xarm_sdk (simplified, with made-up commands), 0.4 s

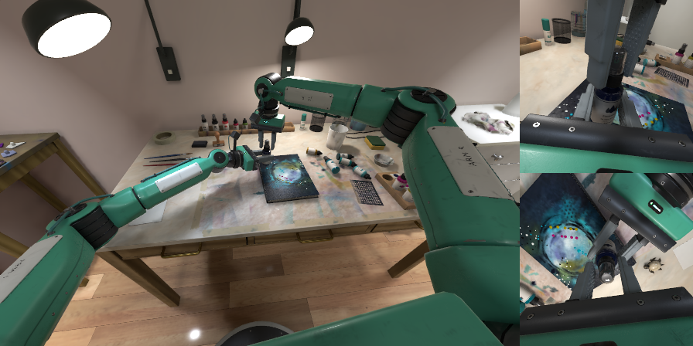R 696 -157 138, 0 0 -100, 49 87 0, 34. L 698 -163 91, 26 -95 -18, -96 -27 0, 32. Base. Camera 139 -17 497, 74 -15 -66, -20 -98 0
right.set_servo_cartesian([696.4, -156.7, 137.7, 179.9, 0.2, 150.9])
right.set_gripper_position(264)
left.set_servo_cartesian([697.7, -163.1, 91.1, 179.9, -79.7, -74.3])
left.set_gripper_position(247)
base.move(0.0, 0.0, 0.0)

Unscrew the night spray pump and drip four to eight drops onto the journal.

right.set_servo_cartesian([695.5, -156.6, 137.7, 179.9, 0.2, 151.0])
right.set_gripper_position(1)
left.set_servo_cartesian([697.7, -163.1, 91.4, 180.5, -79.7, -74.9])
left.set_gripper_position(0)
base.move(-0.2, -0.1, 0.0)
